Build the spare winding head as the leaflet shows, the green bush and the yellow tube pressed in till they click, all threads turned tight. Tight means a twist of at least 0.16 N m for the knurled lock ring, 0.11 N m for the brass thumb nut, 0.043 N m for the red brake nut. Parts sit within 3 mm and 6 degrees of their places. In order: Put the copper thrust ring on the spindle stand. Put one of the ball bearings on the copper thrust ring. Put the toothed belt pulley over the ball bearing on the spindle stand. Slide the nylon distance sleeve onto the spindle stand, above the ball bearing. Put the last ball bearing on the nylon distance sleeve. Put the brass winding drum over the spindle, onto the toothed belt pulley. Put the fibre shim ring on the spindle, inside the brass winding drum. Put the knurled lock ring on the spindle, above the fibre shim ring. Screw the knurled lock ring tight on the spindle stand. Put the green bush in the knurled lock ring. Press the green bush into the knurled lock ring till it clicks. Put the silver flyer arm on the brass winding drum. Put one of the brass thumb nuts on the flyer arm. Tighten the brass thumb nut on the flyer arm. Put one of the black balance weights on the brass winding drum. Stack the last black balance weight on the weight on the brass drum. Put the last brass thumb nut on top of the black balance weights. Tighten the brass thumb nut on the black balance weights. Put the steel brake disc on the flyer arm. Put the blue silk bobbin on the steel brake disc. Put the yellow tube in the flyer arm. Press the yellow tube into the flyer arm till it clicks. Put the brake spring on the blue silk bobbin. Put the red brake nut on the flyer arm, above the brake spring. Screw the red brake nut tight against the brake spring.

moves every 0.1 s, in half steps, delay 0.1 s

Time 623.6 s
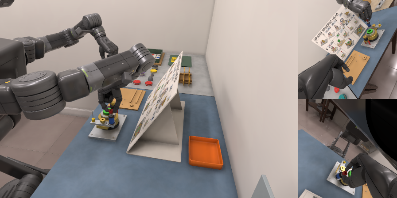C530 R467602407500600499402500518005t515532624i516559625m506543574r490540565l479539559e436560357 L451594496500600501419500558007t515469624i515437625m507457574r490460566l479461559e382577561

Rt500499500i499503501
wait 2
Rt500503500i500497500
Rt500505500i500495500
R498498498500502500500t500502500i500495500
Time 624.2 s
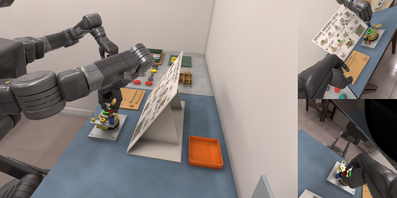C530 R467602407500600499402500518007t515531624i515562626m506543575r490540566l478539560e436560357 L451594496500600501419500558007t515469624i515437625m507457574r490460566l479461559e382577561

R498498498500506500500t500499500i501494500
R498498498500522500500t501504499i501496499m500500499l501500499
R497500496500540500500t501509498i501493497m500500497r500500498l501501498
R499500496500560500500t501513496i501490496r500500497l501500497
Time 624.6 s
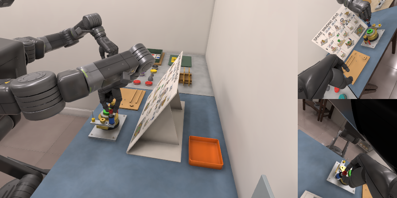C530 R467602407500600499403500524005t515531625i516558626m506543574r490540566l479539560e435560356 L451594496500600501419500558007t515469624i515437625m507457574r490460566l479461559e382577561

R499498496502576500500m500500497r500500497l501500497e481498430
R497498496502582500500t503512497m500500497r500500497
R497498496500582500500t504511497m500500497r500500497l500500497
R498498498500584500500m500500497r500500497e466492425
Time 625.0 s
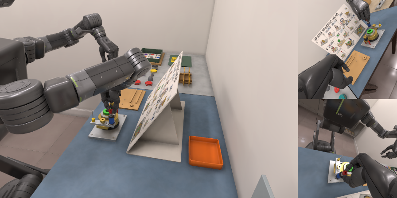C530 R467602407500600499426500567002t513534624i516558625m506544571r490540563l479539556e432561343 L451594496500600501419500558007t515469624i515437625m507457574r490460566l479461559e382577561

R498498498502584500500
R496498499502584500500m500500497r500500497l500501498
R496498499502584500500e456472441
R496498499500584500500m500500497r500501498l500501498
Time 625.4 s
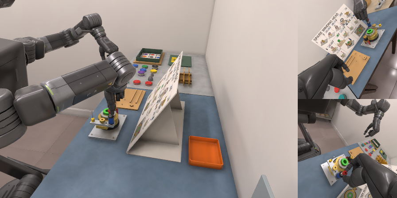C530 R468602407499600500476500597002t514533624i516557625m506544567r490540559l479539554e424559329 L451594496500600501419500558007t515469624i515437625m507457574r490460566l479461559e382577561

R498498498500584500500
R498498500500584500500m500500497r499501499l500501499
R496496501502584498500e466438490
R496498501502582498500
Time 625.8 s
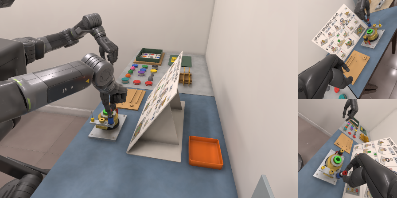C530 R468602406499600500534501594002t514533624i516557625m506544564r490541557l478541552e416551321 L451594496500600501419500558007t515469624i515437625m507457574r490460566l479461559e382577561

R496498501502580498500t504512497m500501499r500501499l500501499
R496498503500580500500
R496498503500580500500e493432548
R498498502500582500500
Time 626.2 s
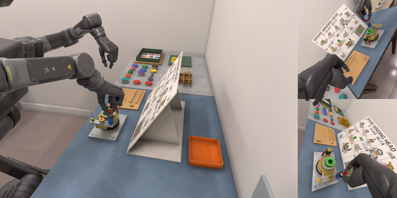C530 R467602406499600501580500560003t514533624i516557625m506545562r490542556l478542551e411537323 L451594496500600501419500558007t515469624i515437625m507457574r490460566l479461559e382577561

R496496503500584498500
R496498503498584498500e514454575
R498498502498584498500
R498498502498584500500e516466588
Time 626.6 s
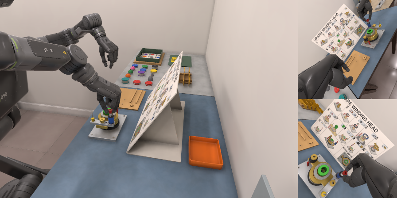C530 R467602406500600501600500506003t514534624i516558626m506545562r490542556l478542551e412527335 L451594496500600501419500558007t515469624i515437625m507457574r490460566l479461559e382577561

R498498502500584500500t505511497r500501499
R498498500500584500500
R498498500498584498500e528506574
R496498501498584500500e541534557
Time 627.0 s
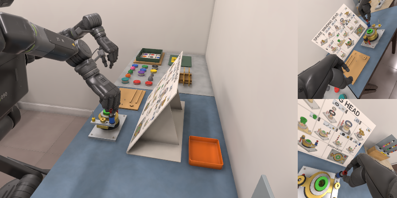C530 R467602406500600501586501450003t514534624i516558626m506545562r490543556l478542551e416522352 L451594496500600501419500558007t515469624i515437625m507457574r490460566l479461559e382577561

R498498500500584500500
R498498500500584500500
R498496500498584500500
R498498498498574500500
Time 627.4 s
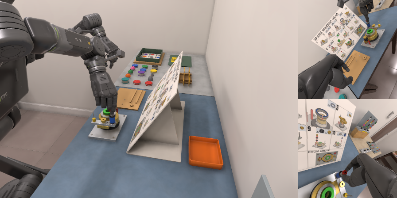C530 R467602407501600501544500410002t516534624i516558626m506545562r490543556l478542551e422527363 L451594496500600501419500558007t515469624i515437625m507457574r490460566l479461559e382577561

R498498498500558500500t502509497i501491497
R498498498500536500500t501504499i501496499
R499498496500518500500t500499500i500501500
hold
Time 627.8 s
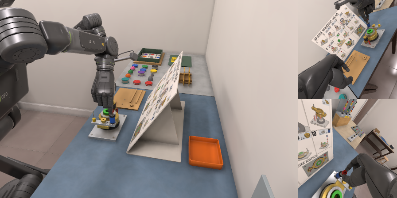C530 R467602407501600500503500400003t516534624i516558626m506545562r490543556l478542551e425531370 L451594496500600501419500558007t515469624i515437625m507457574r490460566l479461559e382577561

Rt500499500i499502500
R498498498t501499500i500503500
Rt501497500i500504500
hold
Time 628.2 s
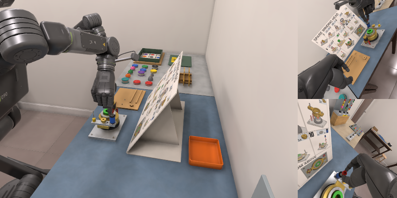C530 R467602407501600500501500400007t515531625i516560626m506545562r490543556l478542551e426531370 L451594496500600501419500558007t515469624i515437625m507457574r490460566l479461559e382577561

Ri499502500m500500501r500500501
Rt499500500m500500502r500499502l500499501
R498498498500490500500m500499507r500498506l501498505
R498498498500466500500m500499505r500499504l500498504
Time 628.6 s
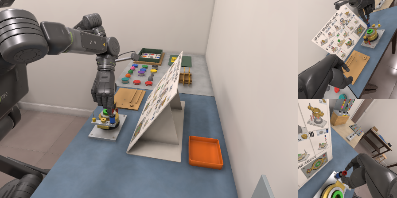C530 R467602407501600500501500400011t516529625i515564626m506545563r490542556l478542551e426531370 L451594496500600501419500558007t515469624i515437625m507457574r490460566l479461559e382577561

R499498496500436500500m500499507r500499506l501498506e486480468
R499498496500410500500m500500505r500499505
R499496496500394500500m500500505l501500504
R498498498500388500500r500500502e478492413
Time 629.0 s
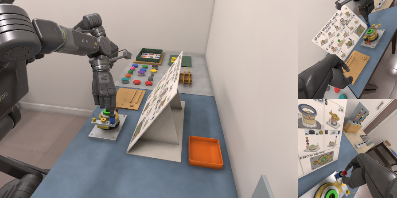C530 R467602407500600500540500408010t515529625i515564626m507543571r490540564l479539558e423528363 L451594496500600501419500558007t515469624i515437625m507457574r490460566l479461559e382577561

R500498498500386500500l500500501
R498498498500386500500e475516397
R498498498500386500500
R498498498502388500500e473542397
